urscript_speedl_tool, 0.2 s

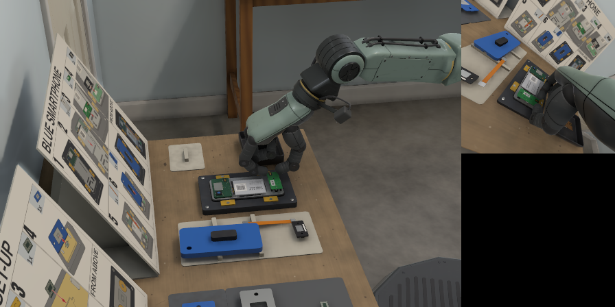R 65 735 1070, 0 100 3, -100 0 -7, 5, tips 23 38 128, 24 71 130, 8 53 79, -13 50 71. Base. Camera 756, -1 54 84, 100 2 0

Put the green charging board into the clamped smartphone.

speedl(in_tool([-0.001, 0.002, 0.015, -0.03, -0.04, 0.01]), a=5)
rq_move(255)
set_thumb([0.000, 0.000, 0.000])
set_index([0.000, 0.000, 0.000])
set_middle([0.000, 0.000, 0.000])
set_ring([0.000, 0.000, 0.000])
set_base([0.000, 0.000, 0.00])
